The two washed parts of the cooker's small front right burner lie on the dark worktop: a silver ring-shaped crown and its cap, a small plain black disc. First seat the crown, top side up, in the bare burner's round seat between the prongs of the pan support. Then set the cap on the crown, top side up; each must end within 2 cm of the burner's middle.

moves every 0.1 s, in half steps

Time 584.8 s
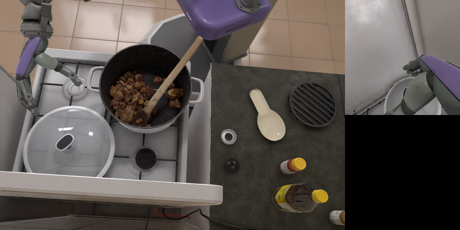C571 R443653314556557439425504434093t515490622i521603619m504605623r487605619l472601598e453633380

R500498502
Rm500499500
Ri498500500m500485501r500493502l500498501
Ri496500500m500461494r500464501l501481507
Ri495500500m501442477r501442485l504457503
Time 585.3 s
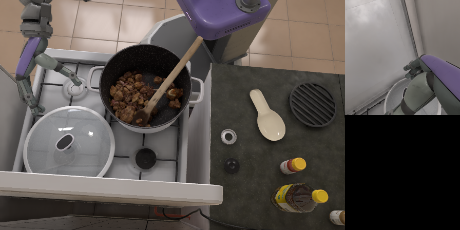C571 R443653314556557440425504434086t515490622i519603619m504579622r487585623l472591603e453633380

Rm502448466r503438464l509439482
Rm502469470r504460461l509450468
Ri499500500m501488483r503483471l507473470
Rm501496493r501495487l503492483
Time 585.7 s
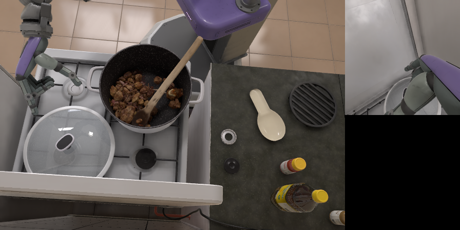C571 R443653314556557439425504434065t515490622i516603619m506537589r491532582l481533575e453633380

Rr500498494
R514498501502498504500t500504500i500497501r500499497l501499497
R532500497503494510500t500508500i500494502
R559504493507490519500t500510500i499491503l501500499
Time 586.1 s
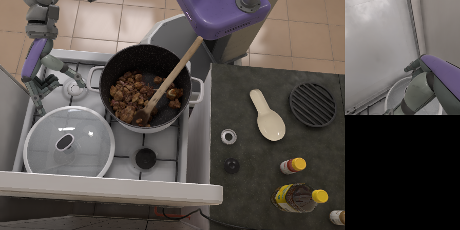C571 R447653314554561442427501432057t515495622i516599620m506536587r491531578l481532571e456632380

R581506488510486525500t500511500i499490503
R593508485512484529500t500505500i500495501m500500499r500500499
R596508484512484531500t501520499i501481502m500499497r500499497l501500497
R600508482512484531500t500501500i500499500m500501500r500500499l501500500
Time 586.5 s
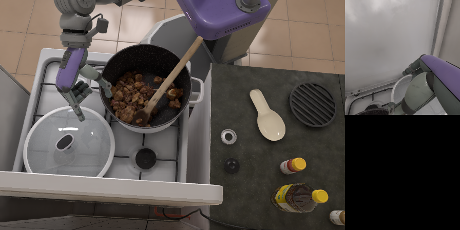C571 R467656310545576454435492424035t515510622i516585623m506536586r491531577l481532569e473630375

R600508482512482531500t500502500i500496501m500500501
R600508482512482531500t499494500i499506499r500501501
R598508484512484529500r500500501
R600510482514482529500
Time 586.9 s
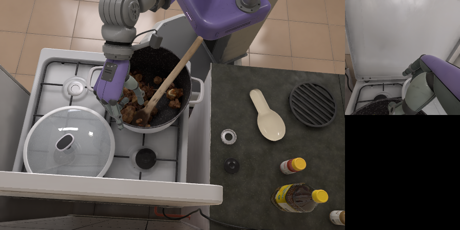C571 R488659307531589466448486416041t515506622i515589622m506536587r491531578l482532570e493629370

R600510482514482531500t500499500i500501500
R600510482512482531500
R600512482512484531500
R600514482512484531500
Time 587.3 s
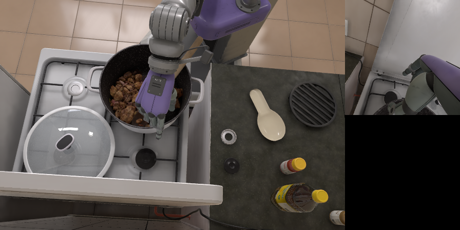C571 R509662303512597478462484409042t515505622i515589622m506536587r491531578l482532571e513628364

R598516484512482529500
R599520486514482529500
R599524490514482529500
R597530494512482531500
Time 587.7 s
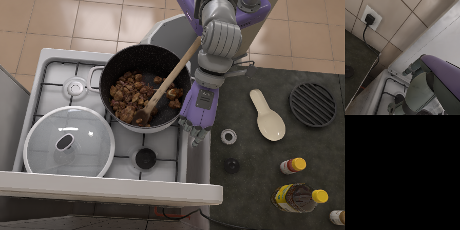C571 R529667300491599488478486403042t515505622i515589622m506536587r491531578l482532571e534629358

R590538501512484531500
R590548507512484529500
R583554511512484529500
R577562514514482529500
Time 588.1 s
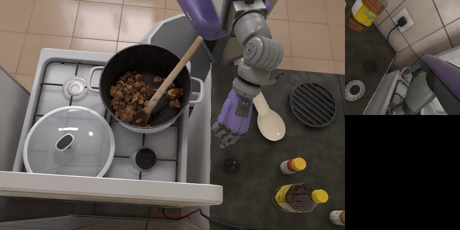C571 R547678301469595494493491401042t515505622i515589622m506536587r491531578l482532571e555637357

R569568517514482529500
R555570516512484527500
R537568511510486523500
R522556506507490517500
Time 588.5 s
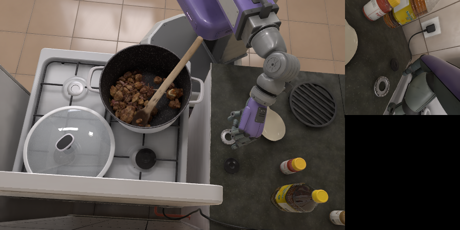C571 R557693304452588497505500400042t515505622i515589622m506536587r491531578l482532571e569649357

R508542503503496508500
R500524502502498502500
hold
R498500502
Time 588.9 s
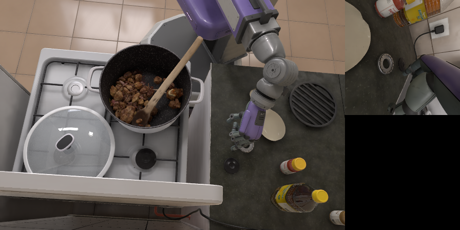C571 R558697304450586497507501400042t515505622i515589622m506536587r491531578l482532570e570654357

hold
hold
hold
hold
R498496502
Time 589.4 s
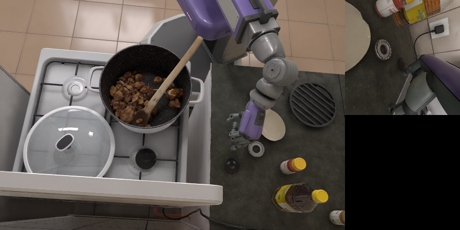C571 R558697304450587497507501400042t515505622i515589622m506536587r491531578l482532571e570654357

hold
hold
hold
R504498498500494500500
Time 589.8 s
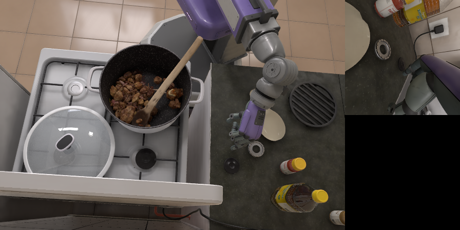C571 R558697304450587497507501400042t515505622i515589622m506536587r491531578l482532570e570654357

R512496495500484500500
R523494492500474500500
R529496490500468500500
R531498488498464500500
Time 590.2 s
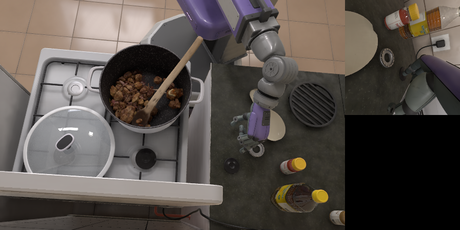C571 R563697302451586488527501404042t515505622i515589622m506536587r491531578l482532570e570653358

R531500486498462498500
R533500487500462498500
R533502489500462500500
R533504489500464500500
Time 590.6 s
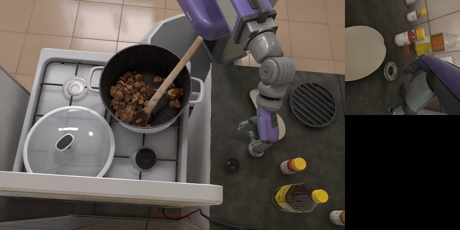C571 R571697299456586474552501415042t515505622i515589622m506536587r491531578l482532570e568654358

R533506489500464498500
R531508490500466498500
R525506492500472498500
R519504493500480498500
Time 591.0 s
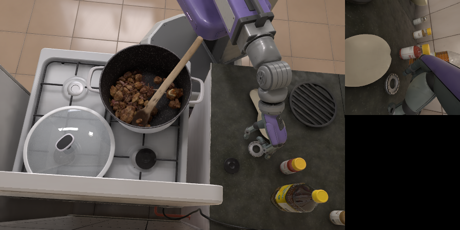C571 R577699296463586465570501429042t515505622i515589622m506536587r491531578l482532570e567655355

R512504495500486500500
R506502498500492500500
hold
hold
hold
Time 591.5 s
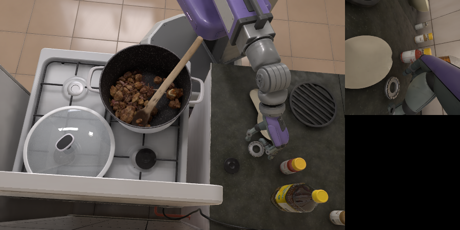C571 R579699295465586464574501432042t515505622i515589622m506536587r491531578l482532570e567656354

R498502502
R498508502500500498500
R498510502
R498510502
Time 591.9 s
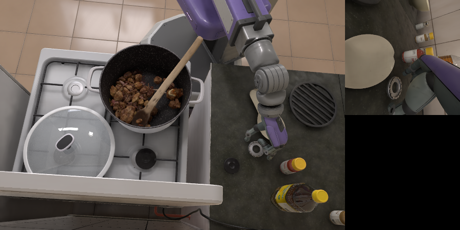C571 R579701295466587464574501432042t515505622i515589622m506536587r491531578l482532570e567657354

R498510502
R500510502
R500510502
R498498502
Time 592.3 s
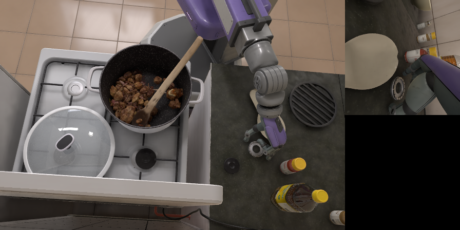C571 R579703296465587464574501432042t513505622i515589622m506536587r491531579l482532570e567658355

Rt502501500
hold
R500498500
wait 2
Rt501500500i500499500
Rt500503500i500496500
Rt500504500
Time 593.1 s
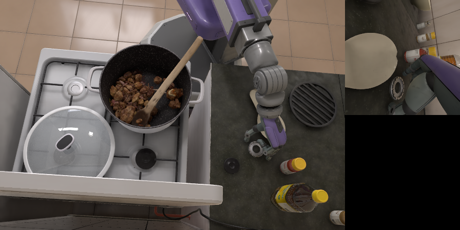C571 R579703295466587464574501432040t515506622i515587622m506536587r491531578l482532570e567658354

Ri500494500
Ri500492501
Rt501502500i500490501
Ri500492500
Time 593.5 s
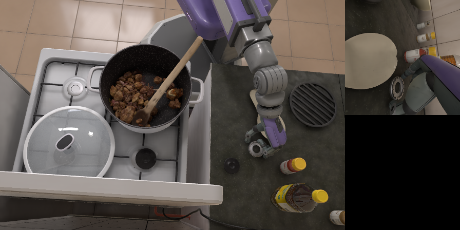C571 R579703295466587464574501432032t515510622i515577623m506536587r491531578l482532570e567658354

Rt501502500i500498500
Rt500503500
Rt500504500i500498500
Rt500505500i500494500
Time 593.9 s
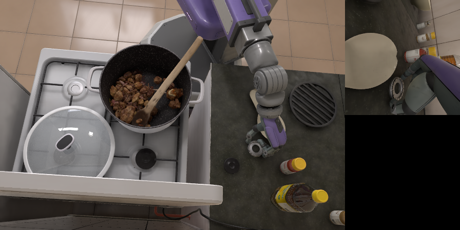C571 R579703295466587464574501432028t515513622i515575623m506536587r491531579l482532570e567658354

Rt501505500i500493500
Rt501502500i500497500
Rt501506499i501493499m500500498r500500498l501500499
Rt501511498i501488498m500498496r500499496l501499497
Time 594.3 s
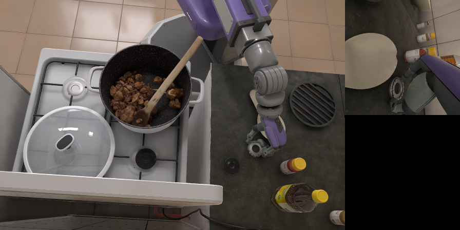C571 R579703295466587464574501432026t515514622i515574623m507536586r491531578l482532570e567658354

Rt501513498i501486498m500498496l502499496
Rt501512498m500498496r500499496l502499496
Ri502487498m500498496r500499496l502500496
Rm500498496r500499496l501499496
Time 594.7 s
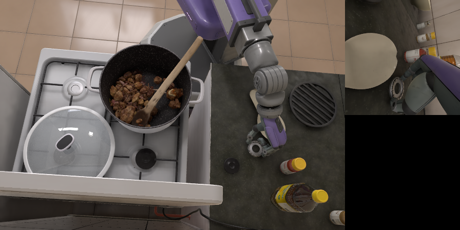C571 R579703295466587464574501432023t514515622i515573623m507533581r492530573l483531565e567658354

R498494502m500499496r500499496l501499496
R498486502m500499496r500499496l501499496
R498474502m500499496r500499496
R498462502t501510498i501489498m500499496r500499496l501500498
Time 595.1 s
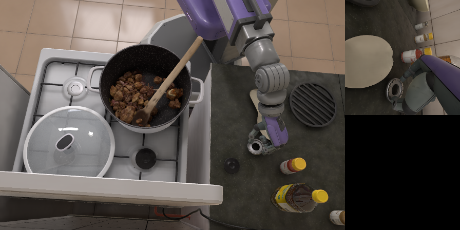C571 R579699296466587464574501432018t515518622i516568622m507532576r492529569l484530560e567656355

R500458502m500499496r500499496l500501498
R500464500t501511498i501490499m500500496r500500496
R498476500r500500496l500501499
hold
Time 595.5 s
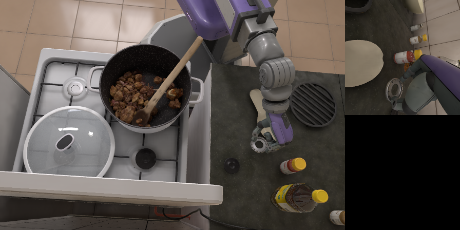C571 R579693295466587464574501432017t515517622i516568623m507532572r492528566l483530557e567650354

Rt501514498i501488498m500501498r500500497l500501499
hold
R500498502
R494482502
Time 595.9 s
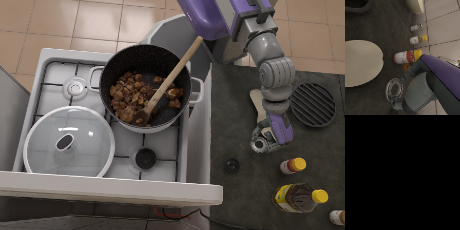C571 R579692295466587464574501432017t515518622i515568623m507533570r492528564l483531556e567650354

R484462501
R462446499
R436436497
R414436495
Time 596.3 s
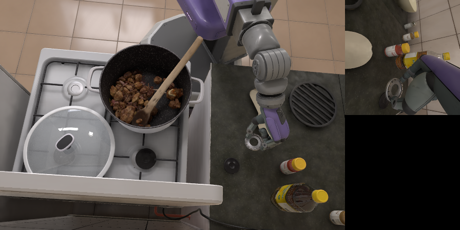C571 R569680295466587464574500432017t515518622i515568623m507533570r492528564l483531556e560642354

R402442496
R398452498
R396460498
R394464500
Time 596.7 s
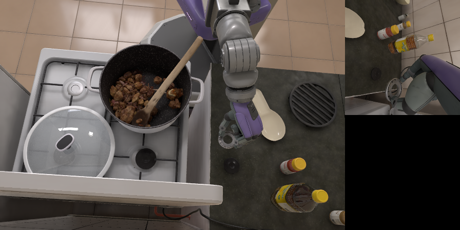C571 R547671294466587464574500433017t515518622i515568623m507533570r492528564l483531556e543633353

R392466501
R391470503
R391476505
R391478507
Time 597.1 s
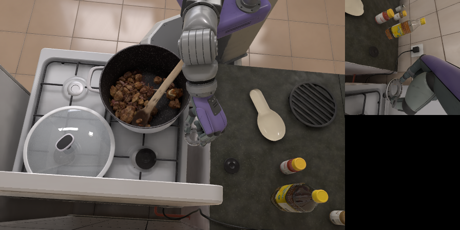C571 R523665295466587464574500433017t515518622i515568623m507533570r492528564l483531556e524628353

R389480509t500514497i502487498
R391484511
R390486515
R392488520
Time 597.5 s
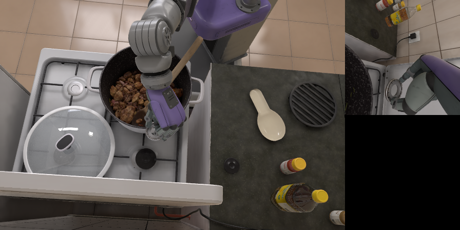C571 R500662297466587463574500433018t514517622i516566623m507533570r492528564l483531556e505625354

R392492524500502502500
R393494528
R395498534i500490498
R395500538
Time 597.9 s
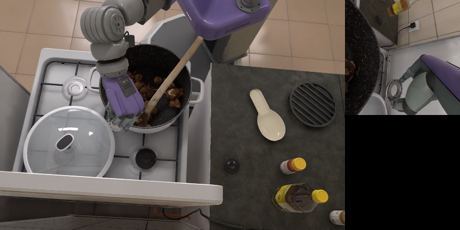C571 R477661303466587463573500432018t514517622i515566623m507533570r492528564l483531556e486624358

R396504542
R402508548
R403510555
R407514559
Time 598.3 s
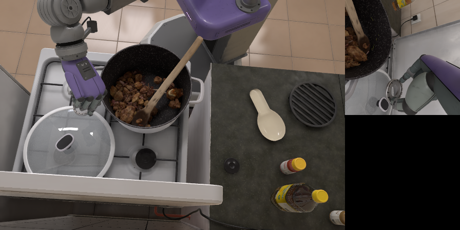C571 R455664314466587463573500432018t514517622i515566623m507533570r492528564l483531556e467626366

R415520563
R420530570
R426536576500502500500
R440544579
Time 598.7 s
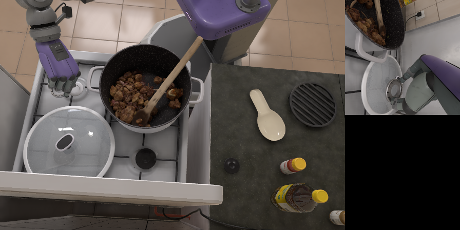C571 R438671329466586463573500432018t514517622i515566623m507533570r492528564l483531556e453631378

R450554580
R464566573
R477576566
R494574548
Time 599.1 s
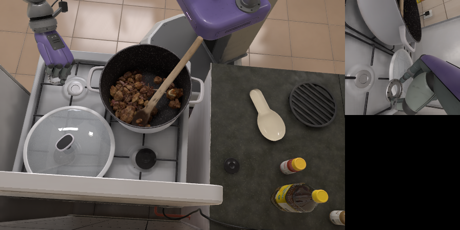C571 R431686344466586463573500432018t514517622i515566623m507533570r492528564l483531556e447643391

R504566528
R509552513
R512536505
R508520501
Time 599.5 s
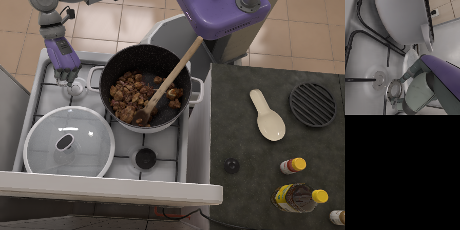C571 R433697346466586463573500431018t514517622i515566623m507533570r492528564l483531556e449653394

hold
hold
hold
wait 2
R502498502
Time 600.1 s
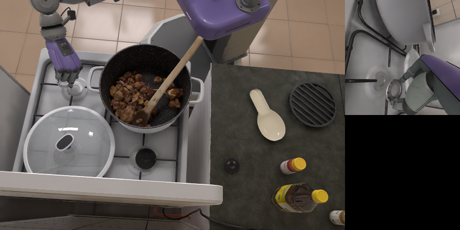C571 R433697346466587464573500431018t514517622i515566623m507533570r492528564l483531556e449654394

R504498502
hold
hold
R510508499
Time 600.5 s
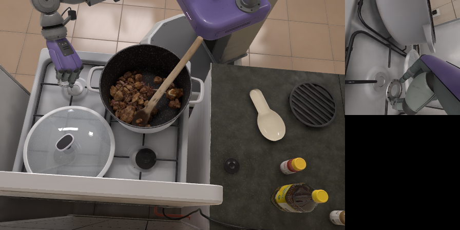C571 R434697346466587464573500431018t514517622i515566623m507533570r492528564l483531556e449654394

R518518497502500500500
R520524496508500503500
R517526493512500505500
R512526495515502507500
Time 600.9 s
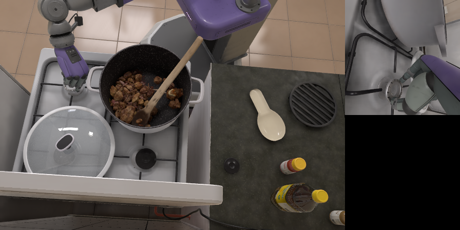C571 R438703344463588469573507432018t514517622i515566623m507533570r492528564l483531556e453657392

R506524496518502505500
R502518498514500503500
R502516498508500503500
R502512502
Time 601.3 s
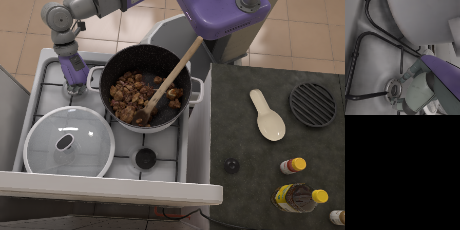C571 R438708344461589477572514432018t514517622i515566623m507533570r492528564l483531556e455658387

R500506502
R500502502
hold
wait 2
R500500502
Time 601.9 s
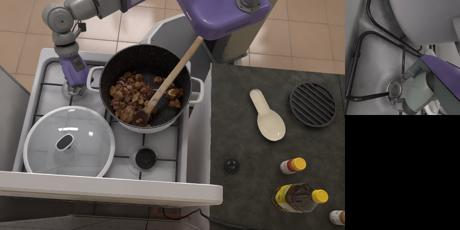C571 R438708344461589477572514432018t514517622i515566623m507533570r492528564l483531556e456659387

R500504502
R500498502
hold
hold
